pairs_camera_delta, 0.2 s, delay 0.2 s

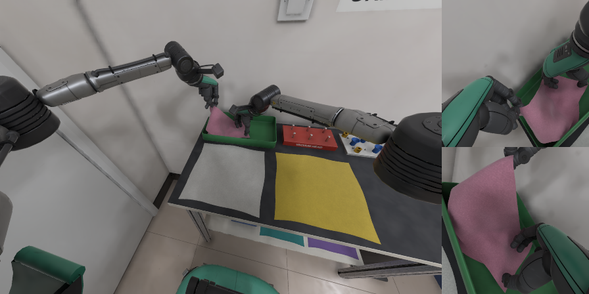R 95 -79 648, 6 69 72, -38 -65 65, 46, tips 15 16 125, 23 77 125, 6 77 125, -10 40 66, -22 39 60. L -36 -159 574, 5 68 73, -45 67 -59, 0, tips 16 -51 118, 25 -55 126, 4 -30 114, -10 -43 56, -22 -42 51. Base. Head 14 35. Camera 444, -5 -68 -73

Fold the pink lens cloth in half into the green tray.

R: position x=+3 y=+3 z=+1 rotation rx=-0.4 ry=+0.5 rz=+0.6 grip=-1 thumb thumb_x=+0 thumb_y=+0 thumb_z=+0 index index_x=+0 index_y=+0 index_z=+0 middle middle_x=+0 middle_y=+0 middle_z=+0 ring ring_x=+0 ring_y=+0 ring_z=-1 little little_x=+0 little_y=+0 little_z=+0 | L: position x=+1 y=+0 z=+1 thumb thumb_x=+5 thumb_y=-24 thumb_z=-16 index index_x=-7 index_y=+26 index_z=-13 middle middle_x=+0 middle_y=+1 middle_z=-1 ring ring_x=-1 ring_y=+1 ring_z=+0 little little_x=+1 little_y=+0 little_z=+1 | base forward=+0 left=+0 turn_left=+0.0
